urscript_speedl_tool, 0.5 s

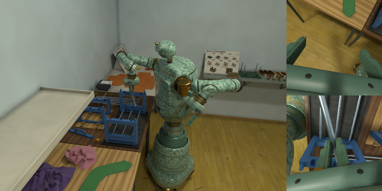R -77 745 1504, 0 100 1, -98 0 -19, 10. L 239 662 1013, -59 78 -22, -16 15 97, 110. Base. Camera 1004, 1 46 89, 100 -2 0

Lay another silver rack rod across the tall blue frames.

speedl(in_tool([0.181, -0.039, 0.043, 0.01, 0.00, 0.55]), a=5) # right
rq_move(255) # right
speedl(in_tool([0.000, 0.000, 0.000, 0.00, 0.00, 0.00]), a=5) # left
rq_move(0) # left
set_base([0.000, 0.000, 0.000])
